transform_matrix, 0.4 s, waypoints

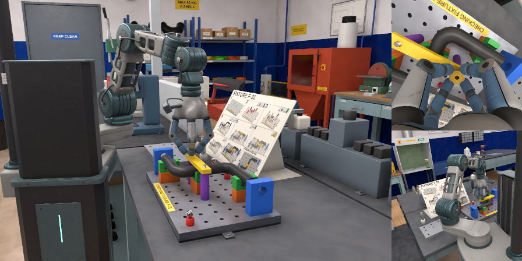R -142 -376 136, 0 1 -100, 100 -3 0, 23, tips 0 -20 157, 21 0 157, 0 22 157, -21 0 157. Base. Camera -1079 -319 401, 97 -7 -22, -8 -100 -1
matrix: 0.026 1.000 -0.002 -0.142 1.000 -0.026 0.008 -0.376 0.008 -0.002 -1.000 0.136; gripper: 0.023; thumb: 0.000 -0.020 0.157; index: 0.021 0.000 0.157; middle: 0.000 0.022 0.157; ring: -0.021 0.000 0.157
base: 0.000 0.000 0.000

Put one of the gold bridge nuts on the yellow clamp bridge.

matrix: 0.503 0.865 0.000 -0.141 0.865 -0.502 0.008 -0.378 0.007 -0.003 -1.000 0.135; gripper: 0.008; thumb: 0.000 -0.008 0.152; index: 0.001 0.001 0.146; middle: 0.000 0.003 0.147; ring: -0.002 0.001 0.147
